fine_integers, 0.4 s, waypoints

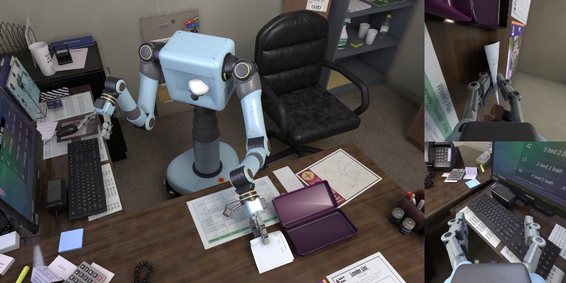R 564 -240 165, 87 0 -50, 0 -100 1, 104. L 683 541 42, 61 61 -50, 35 36 86, 2. Camera 1236 616 999, -67 -31 -68, -40 92 -2
56378,-23988,16502,27133,58,15746,10400,68265,54147,4171,9253,22532,12950,207

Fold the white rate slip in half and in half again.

56378,-23979,16496,27133,56,15747,10400,66594,52441,1831,9642,23502,11731,1838
